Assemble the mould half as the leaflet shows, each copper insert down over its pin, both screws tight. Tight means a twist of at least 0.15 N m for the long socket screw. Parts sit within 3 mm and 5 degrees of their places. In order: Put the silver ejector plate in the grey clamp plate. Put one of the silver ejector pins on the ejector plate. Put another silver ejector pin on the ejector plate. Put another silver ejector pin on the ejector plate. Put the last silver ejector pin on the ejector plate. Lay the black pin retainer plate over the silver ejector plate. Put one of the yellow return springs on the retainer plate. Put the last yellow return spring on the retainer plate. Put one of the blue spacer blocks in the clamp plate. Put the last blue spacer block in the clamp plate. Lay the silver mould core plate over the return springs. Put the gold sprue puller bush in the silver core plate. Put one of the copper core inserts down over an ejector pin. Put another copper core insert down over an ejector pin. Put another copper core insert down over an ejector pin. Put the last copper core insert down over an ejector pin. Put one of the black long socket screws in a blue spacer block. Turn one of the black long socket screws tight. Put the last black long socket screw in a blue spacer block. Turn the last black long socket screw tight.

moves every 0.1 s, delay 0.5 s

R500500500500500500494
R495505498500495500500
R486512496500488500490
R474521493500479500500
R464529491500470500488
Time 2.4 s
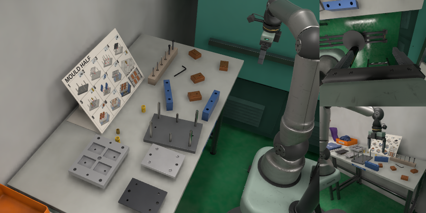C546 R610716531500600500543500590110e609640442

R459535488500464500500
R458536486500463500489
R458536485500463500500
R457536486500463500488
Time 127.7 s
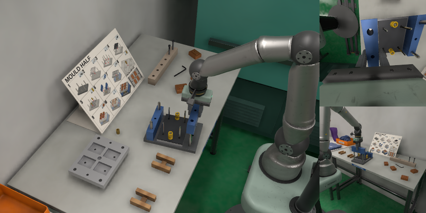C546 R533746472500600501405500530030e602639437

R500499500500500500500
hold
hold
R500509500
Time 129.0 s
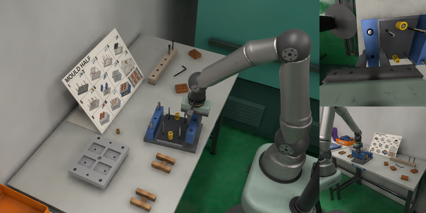C546 R534762472501600501404500529030e593642444

hold
R500498500
hold
hold
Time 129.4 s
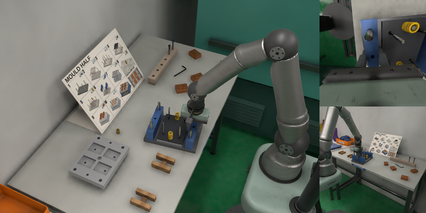C546 R534771472500600500404500529030e588644448

hold
R500500500500500500510
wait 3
R500497500
R500487500
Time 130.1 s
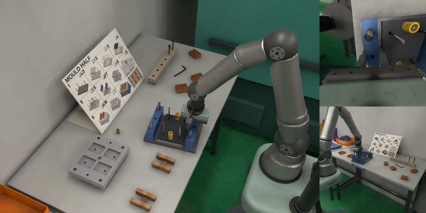C546 R534771472500600501404500530030e588644448

R500475499
R498464498500501500500
R488460496500504500503
R470467489500510500500
R453478483500515500505
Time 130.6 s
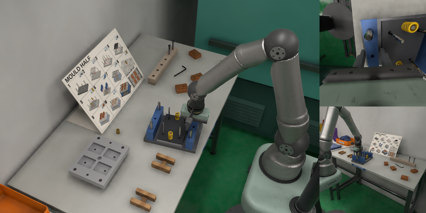C546 R533770472501600501404500529040e588644448

R445491480500517500500
R442498478499519500500
R441501478499519500500
R441501479500519500505
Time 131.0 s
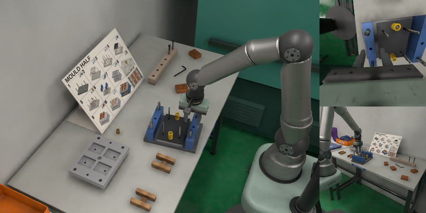C546 R527753470500600501407500537043e595641442

R441501478501519501500
R441501478500519501503
R442501479500519501500
R442501479500519501503
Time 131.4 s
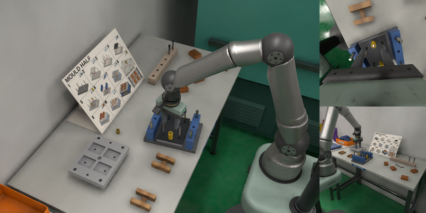C546 R502751461501600500421501561046e578647444

R441501478500519501500
R443502479500519500503
R446503480500518501500
R450507482500516501500
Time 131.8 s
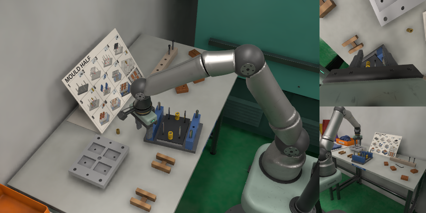C546 R479751453501600500439500579054e564655444

R458522486500513501500
R468537489500510501500
R482535494500506501500
R494526499
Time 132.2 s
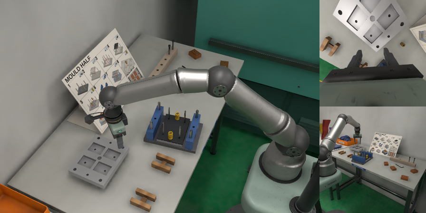C546 R454752443502600500464500593060e544672439

R499513501
hold
hold
R500500500
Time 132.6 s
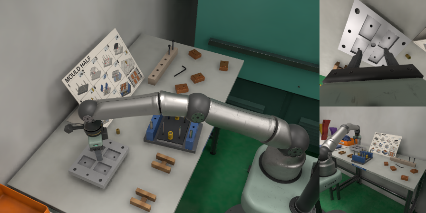C546 R438763437501600500482500598060e528696434

R500501500
R501505502
R501510503
R501511502
R500510501
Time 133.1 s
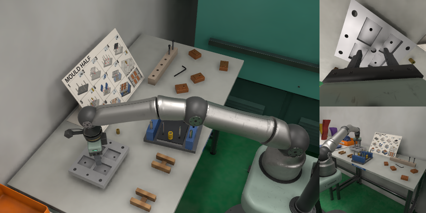C546 R437768437500600500483500599060e527700434

R500507501
hold
hold
R500500500500500500460
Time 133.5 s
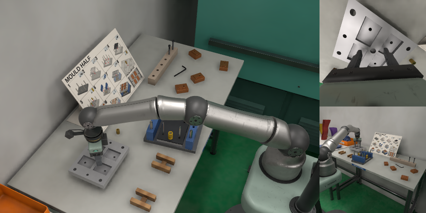C546 R437771438500600500483500598060e527700435

R500500500500500500460
R500500499500500500460
R500500500500500500490
R500500500500500500490
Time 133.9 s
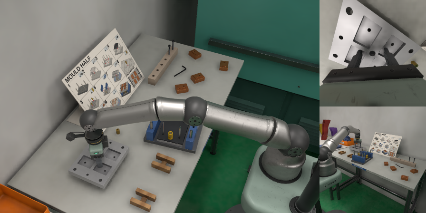C546 R437773438500600500483500598060e527701435

R500500500500500500490
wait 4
R500489500
R500476500
R501457501500501500500
R504441502500503501500
R514445508500508501500
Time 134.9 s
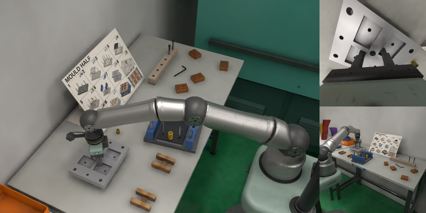C546 R437773438500600500483500599047e527701435

R526457514500514501500
R537472521501519500500
R543481523501522500500
R545487523500522500500
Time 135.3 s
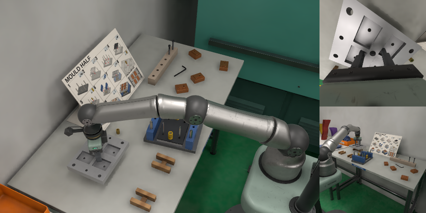C546 R438760438501600500485500599047e528697435

R545487523500522500500
R544487523500522500500
R544487523500523500500
R544487524500523499500
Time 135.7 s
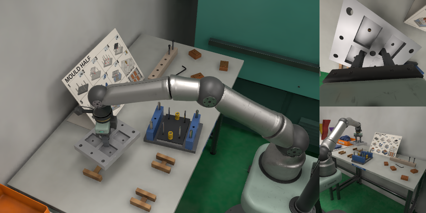C546 R452749446500600501513499599047e541675437

R544488523500522499500
R544488523500522500500
R544488524500522500500
R544488524500523500500
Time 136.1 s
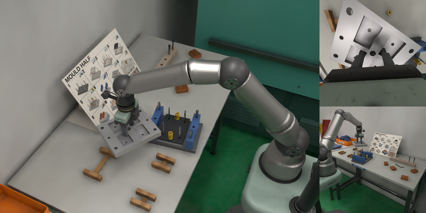C546 R470747455500600500543500590047e553662438

R543489523501523500500
R543491522500522499500
R540494521500520499500
R527503515500513500500
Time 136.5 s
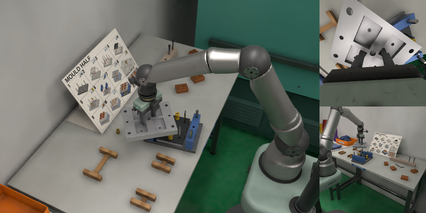C546 R489744465500600500572500569047e567652438

R512509506500505500500
R502506501
R500499500
R501494500500500500500
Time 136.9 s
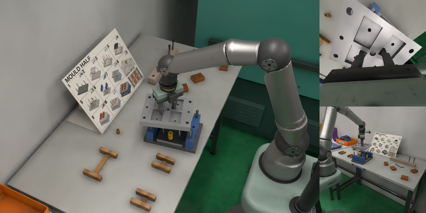C546 R508742476501600500592499539047e580646438

hold
R500495500
R500496500
R501498500501500501500
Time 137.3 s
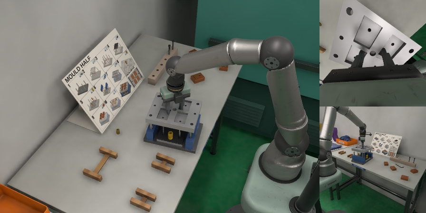C546 R513747478501600500595499531047e582645439

R501499500
R501499500
R500500500
R501500500
R501500500
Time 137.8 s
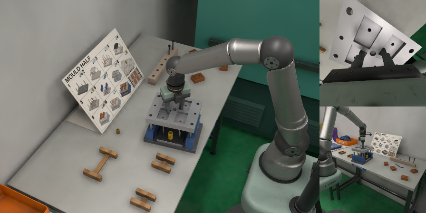C546 R513747479501600500595499531047e582645439

R501500500
R500501499
R500501500
R501500500
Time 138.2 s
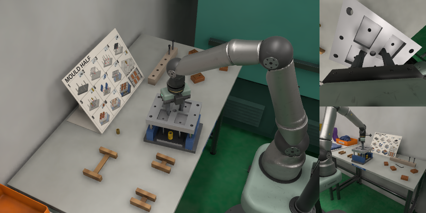C546 R513749479500600501595500531047e581645439

R501499500
hold
hold
hold
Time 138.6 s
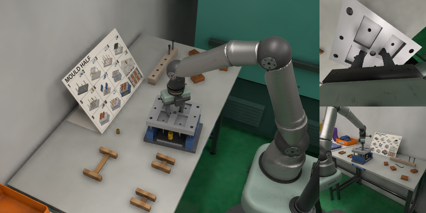C546 R513752479500600501595499531047e580646440

R500501500
R500509500
R501511500
R501508500
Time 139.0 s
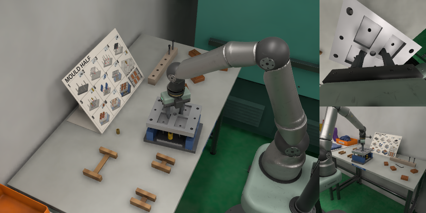C546 R513754479500600501595499531047e579646440

R501504500
R500502500
hold
hold
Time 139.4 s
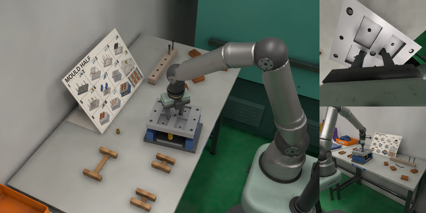C546 R513757479500600501595500531047e578647440

R500495500500500500500
hold
hold
hold
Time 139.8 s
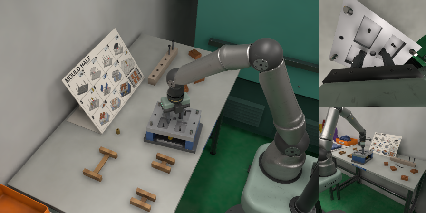C546 R513761479500600500595500531047e575648441

R501500500500500500511
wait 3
R500500499
R500493500
R499484500500500500496
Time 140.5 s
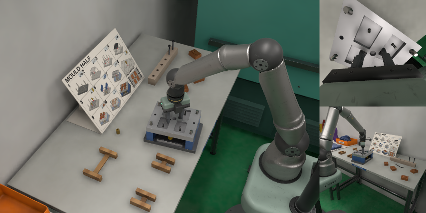C546 R513761479500600500595500531058e575648441

R485480500
R466481500500500500494
R452488501
R445496501500499500494
R441501500
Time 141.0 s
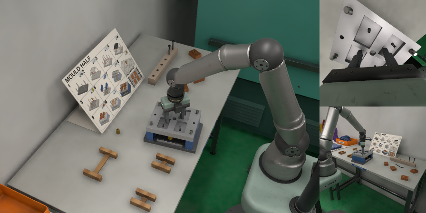C546 R513760479500600500595500531058e576647441

R441503500500499500495
R442502501
R441502501500500500495
R444510501
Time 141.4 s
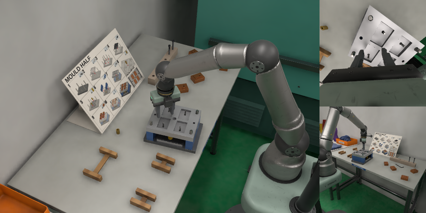C546 R497752479500600500595500531043e566653442

R449521501500499501500
R463534501
R480544501
R492540501
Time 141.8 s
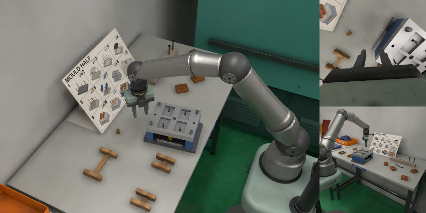C546 R475753479501600500595499532038e552664444

R498528501
R500514500
R501505500
R500501500
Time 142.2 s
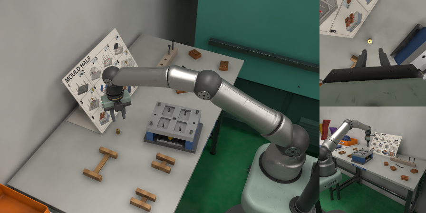C546 R452764480501600500594499533033e534689449

hold
hold
R500504501
R501509502
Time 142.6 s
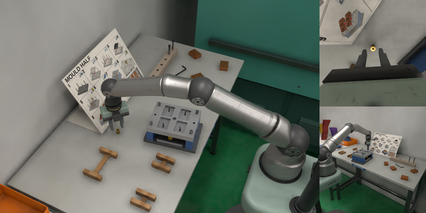C546 R451774480501600500594499533033e533691449

R501512502
R501511501
R500508500
R500503500500500500467
hold
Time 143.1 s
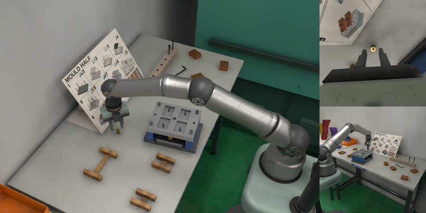C546 R451776480500600500594500533033e532692449

R500500500
hold
hold
R500492500
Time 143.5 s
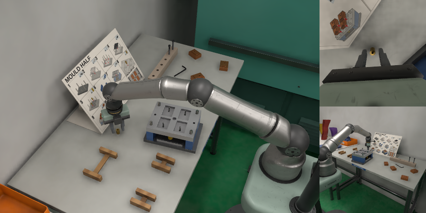C546 R452780481501600500594499533033e532693450

R500481500
R501466500
R504455499
R518455499501500499500
R535463499501500498500
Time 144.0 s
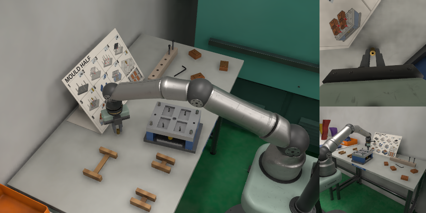C546 R452780480501600500594499533015e532693450

R548474498501500497500
R555485498502500496500
R558490498502500496500
R559491499501500496500
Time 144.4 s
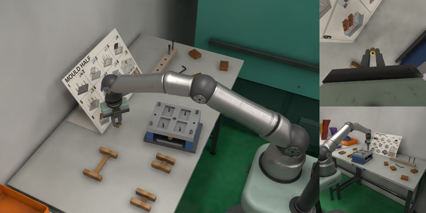C546 R452766480500600500594500533015e535687449

R559491499501500496500
R558491498502500496500
R555492498502500497500
R551496499501501497500
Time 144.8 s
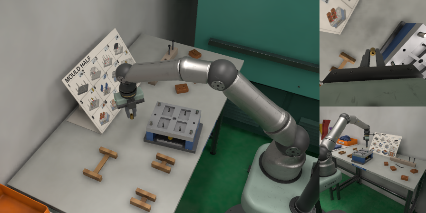C546 R475754479504600503594495533015e553663443

R535505499
R516514500500500498500
R505513500
R502505500
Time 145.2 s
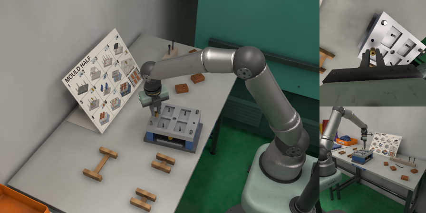C546 R500750479509599506594490533015e570650439

hold
hold
hold
R500502501
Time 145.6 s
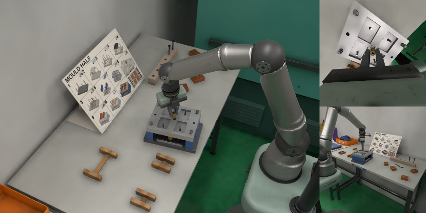C546 R513753478512599506594487533015e575648438

R500504501501500501500
R500505501
R500503500
R499503500
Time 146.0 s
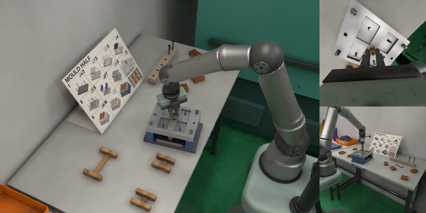C546 R513753478512599506594487533015e575648438

R498501499
R498501499499500500500
R499502500499500502500
R500504500498500504500
